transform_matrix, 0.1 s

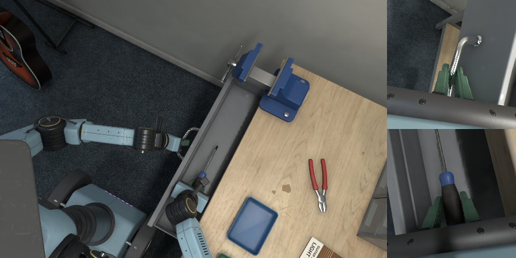R 355 -353 806, 47 -1 -88, -1 -100 0, 33. L 477 -233 769, 39 -46 -79, 1 -86 51, 12. Camera 270 -385 1951, 22 12 -97, 48 -88 0
right matrix: 0.880 -0.008 0.475 0.355 -0.005 -1.000 -0.007 -0.353 0.475 0.004 -0.880 0.806; gripper: 0.033
left matrix: 0.919 0.013 0.394 0.477 0.211 -0.860 -0.464 -0.233 0.333 0.510 -0.793 0.769; gripper: 0.012

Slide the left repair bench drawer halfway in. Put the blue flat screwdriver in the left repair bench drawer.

right matrix: 0.879 -0.008 0.477 0.354 -0.004 -1.000 -0.008 -0.354 0.477 0.005 -0.879 0.777; gripper: 0.023
left matrix: 0.919 -0.012 0.393 0.475 0.192 -0.860 -0.474 -0.235 0.343 0.511 -0.788 0.769; gripper: 0.000
